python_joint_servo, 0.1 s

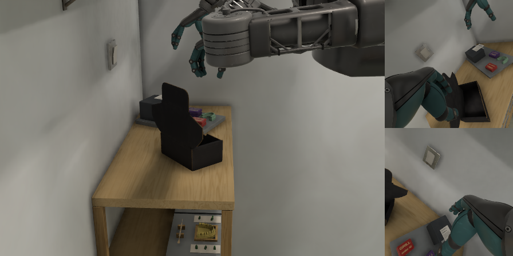R joints -33 57 52 123 69 -79 6, 397 -511 1178, 0 0 -100, 100 0 0, 96, tips 15 -12 123, 21 106 124, 4 106 125, -13 107 122. L joints 83 8 -87 117 50 -84 74, 357 -150 1162, -1 0 -100, -82 57 0, 40, tips 15 -19 125, 21 -73 125, 4 -74 125, -12 -74 122. Torso joints 493. Base. Camera 482 1137 1473, -5 -93 -35, -100 6 -1
right.servo_j([-0.572, 1.000, 0.912, 2.152, 1.212, -1.384, 0.107])
right.gripper.move(0.096)
right.move_thumb(0.015, -0.012, 0.123)
right.move_index(0.021, 0.106, 0.124)
right.move_middle(0.004, 0.106, 0.125)
right.move_ring(-0.013, 0.107, 0.122)
left.servo_j([1.453, 0.144, -1.518, 2.045, 0.867, -1.468, 1.295])
left.gripper.move(0.040)
left.move_thumb(0.015, -0.019, 0.125)
left.move_index(0.021, -0.073, 0.125)
left.move_middle(0.004, -0.074, 0.125)
left.move_ring(-0.012, -0.074, 0.122)
torso.move(0.493)
base.move(0.000, 0.000, 0.000)

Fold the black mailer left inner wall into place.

right.servo_j([-0.574, 0.997, 0.910, 2.153, 1.209, -1.382, 0.105])
left.servo_j([1.375, 0.181, -1.621, 2.033, 0.766, -1.320, 1.212])
left.gripper.move(0.032)
left.move_thumb(0.015, -0.022, 0.125)
left.move_index(0.021, -0.071, 0.125)
left.move_middle(0.004, -0.073, 0.125)
left.move_ring(-0.012, -0.073, 0.122)
torso.move(0.494)
